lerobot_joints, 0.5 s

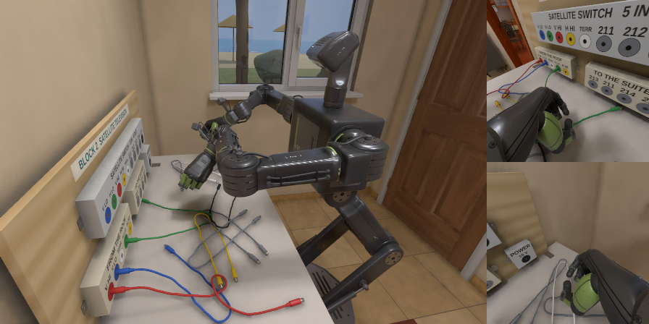R joints 110 84 -113 144 -143 84 -36, 423 -333 161, 59 27 -77, 41 -91 -1, 0, tips 18 36 106, 19 58 108, 6 43 75, -10 40 66, -21 39 59. L joints 85 1 -93 95 44 -109 158, 504 -54 106, 43 -26 -87, -50 -86 0, 1, tips 18 -35 106, 18 -59 108, 6 -44 75, -10 -40 66, -21 -39 59. Torso joints 372. Base. Camera 461 706 574, -19 -87 -45, -98 20 3
{"right_j1.pos": 110.2, "right_j2.pos": 84.4, "right_j3.pos": -112.8, "right_j4.pos": 144.1, "right_j5.pos": -143.2, "right_j6.pos": 83.8, "right_j7.pos": -36.1, "right_grip.pos": 0, "right_thumb_x.pos": 17.6, "right_thumb_y.pos": 35.8, "right_thumb_z.pos": 106.5, "right_index_x.pos": 18.7, "right_index_y.pos": 58.3, "right_index_z.pos": 107.8, "right_middle_x.pos": 6.3, "right_middle_y.pos": 43.4, "right_middle_z.pos": 74.7, "right_ring_x.pos": -10.0, "right_ring_y.pos": 40.1, "right_ring_z.pos": 66.3, "right_little_x.pos": -20.9, "right_little_y.pos": 38.8, "right_little_z.pos": 59.3, "left_j1.pos": 85.4, "left_j2.pos": 1.5, "left_j3.pos": -92.8, "left_j4.pos": 95.4, "left_j5.pos": 43.7, "left_j6.pos": -109.3, "left_j7.pos": 157.7, "left_grip.pos": 1, "left_thumb_x.pos": 17.6, "left_thumb_y.pos": -35.4, "left_thumb_z.pos": 106.2, "left_index_x.pos": 18.4, "left_index_y.pos": -58.6, "left_index_z.pos": 108.1, "left_middle_x.pos": 6.4, "left_middle_y.pos": -43.6, "left_middle_z.pos": 74.5, "left_ring_x.pos": -9.8, "left_ring_y.pos": -40.0, "left_ring_z.pos": 65.8, "left_little_x.pos": -21.4, "left_little_y.pos": -38.7, "left_little_z.pos": 59.2, "t1.pos": 371.9, "forward.pos": 0.0, "left.pos": 0.0, "turn_left.pos": 0.0}

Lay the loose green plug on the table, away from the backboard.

{"right_j1.pos": 110.3, "right_j2.pos": 84.4, "right_j3.pos": -112.7, "right_j4.pos": 144.2, "right_j5.pos": -143.1, "right_j6.pos": 83.9, "right_j7.pos": -36.1, "right_grip.pos": 0, "right_thumb_x.pos": 17.5, "right_thumb_y.pos": 35.6, "right_thumb_z.pos": 106.6, "right_index_x.pos": 18.6, "right_index_y.pos": 58.5, "right_index_z.pos": 107.9, "right_middle_x.pos": 6.4, "right_middle_y.pos": 43.5, "right_middle_z.pos": 74.5, "right_ring_x.pos": -10.1, "right_ring_y.pos": 40.5, "right_ring_z.pos": 65.7, "right_little_x.pos": -20.5, "right_little_y.pos": 38.8, "right_little_z.pos": 59.0, "left_j1.pos": 85.0, "left_j2.pos": -3.2, "left_j3.pos": -94.4, "left_j4.pos": 77.3, "left_j5.pos": 41.6, "left_j6.pos": -98.5, "left_j7.pos": 149.7, "left_grip.pos": 1, "left_thumb_x.pos": 17.2, "left_thumb_y.pos": -34.9, "left_thumb_z.pos": 106.7, "left_index_x.pos": 18.3, "left_index_y.pos": -58.7, "left_index_z.pos": 108.1, "left_middle_x.pos": 6.3, "left_middle_y.pos": -43.6, "left_middle_z.pos": 74.8, "left_ring_x.pos": -9.8, "left_ring_y.pos": -40.0, "left_ring_z.pos": 65.6, "left_little_x.pos": -21.0, "left_little_y.pos": -38.8, "left_little_z.pos": 58.6, "t1.pos": 371.4, "forward.pos": 0.0, "left.pos": 0.0, "turn_left.pos": 0.0}
